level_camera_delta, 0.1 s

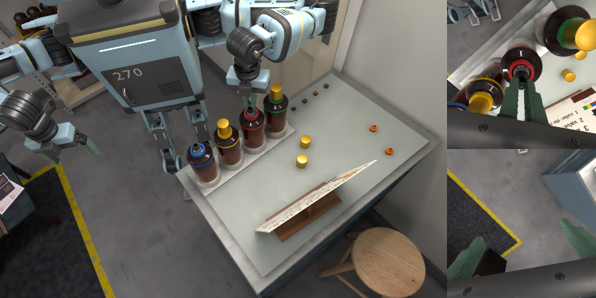R -515 624 388, 0 100 0, 99 0 13, 110. L -8 651 551, 0 100 0, 96 0 -29, 10. Base. Camera 910, -12 85 51, 99 14 0

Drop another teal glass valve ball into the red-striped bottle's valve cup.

R500500500 L500505501500500500498 B500500500
